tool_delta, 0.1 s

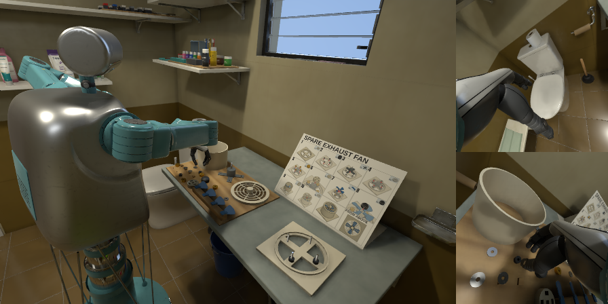R -119 559 1055, 0 100 0, 98 0 19, 25, tips 15 27 124, 23 67 125, 6 67 125. L -540 470 1222, 0 100 0, -28 0 -96, 96, tips 15 12 123, 21 -106 124, 4 -106 125. Base. Camera 627, 2 42 91, 100 -4 0

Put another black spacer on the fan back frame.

R499500507500500500501t500500500i500500500m500500499 L500500500
